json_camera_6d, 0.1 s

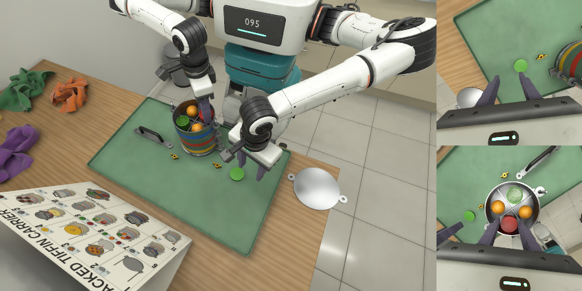R -43 -105 687, 8 51 85, -31 -80 51, 52. L 98 73 646, 8 51 86, -73 -55 40, 55. Base. Camera 679, -7 -51 -85
{"right": {"position": [-0.043, -0.105, 0.687], "rotation": [-0.948, 0.302, -0.098, -0.309, -0.802, 0.511], "gripper": 0.052}, "left": {"position": [0.098, 0.073, 0.646], "rotation": [-0.677, 0.657, -0.331, -0.732, -0.554, 0.397], "gripper": 0.055}, "base": [0.000, 0.000, 0.000]}

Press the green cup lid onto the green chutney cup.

{"right": {"position": [-0.045, -0.115, 0.672], "rotation": [-0.948, 0.303, -0.098, -0.309, -0.802, 0.511], "gripper": 0.052}, "left": {"position": [0.090, 0.074, 0.656], "rotation": [-0.756, 0.590, -0.284, -0.650, -0.625, 0.433], "gripper": 0.055}, "base": [0.000, 0.000, 0.000]}
